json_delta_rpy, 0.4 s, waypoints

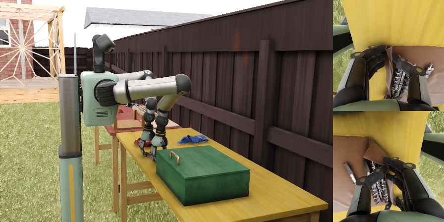R 365 -82 33, -9 0 -100, -100 0 9, 0, tips 0 -10 145, 23 -3 145, 0 6 149, -23 -2 144. L 354 107 18, -3 1 -100, 100 1 -3, 16, tips 0 19 144, 23 -16 146, 0 -15 147, -23 -16 146. Base. Camera -126 -1734 634, 31 94 -18, 95 -31 1

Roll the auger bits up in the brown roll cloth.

{"right": {"position": {"x": 0.1, "y": 0.0, "z": 0.0}, "thumb": {"thumb_x": 0.0, "thumb_y": 7.6, "thumb_z": -3.6}, "index": {"index_x": 0.0, "index_y": 0.0, "index_z": 0.1}, "middle": {"middle_x": 0.0, "middle_y": -11.3, "middle_z": -4.5}, "ring": {"ring_x": 0.0, "ring_y": 0.1, "ring_z": 0.0}}, "left": {"position": {"x": 2.8, "y": 0.2, "z": -2.3}, "rotation": {"roll": 0.0, "pitch": 0.3, "yaw": 0.0}, "grip": 0.02, "thumb": {"thumb_x": 0.0, "thumb_y": -7.1, "thumb_z": 0.5}, "index": {"index_x": 0.0, "index_y": 7.9, "index_z": 0.1}, "middle": {"middle_x": 0.0, "middle_y": 8.2, "middle_z": 0.1}, "ring": {"ring_x": 0.0, "ring_y": 7.9, "ring_z": 0.1}}, "base": {"forward": -0.1, "left": 0.0, "turn_left": 0.0}}
